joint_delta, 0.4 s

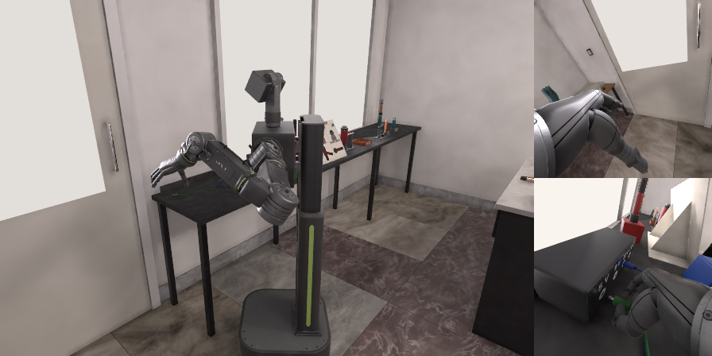R joints 43 96 -104 62 62 -36 153, 154 -834 32, 30 -34 -89, -75 -66 0, 2, tips 15 29 90, 15 49 91, 6 38 52, -8 37 47, -18 35 43. L joints 129 107 -97 134 90 -73 42, 379 349 351, 17 -30 -94, -98 -12 -14, 81, tips 13 10 103, 18 -89 104, 3 -90 105, -11 -90 102, -24 -88 86. Torso joints 690. Base. Camera 13 1380 743, 4 -94 -34, -100 -4 -1

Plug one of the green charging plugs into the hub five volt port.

R504478507451548499435498t501508496i502491494m500500500r500500500l500500500 B500500500
